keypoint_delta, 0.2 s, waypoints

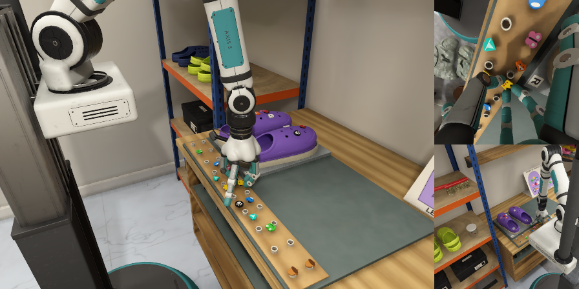R 46 510 686, 0 100 0, 100 0 -6, 18, tips 0 -17 147, 113 -37 129, 10 14 147, -10 14 147, -112 -36 130. Base. Camera 541, -2 49 87, 100 5 0

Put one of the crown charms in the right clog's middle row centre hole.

R500500500516500499484500501t500502499i499501501m498498499r502498499l500500499 B500500500
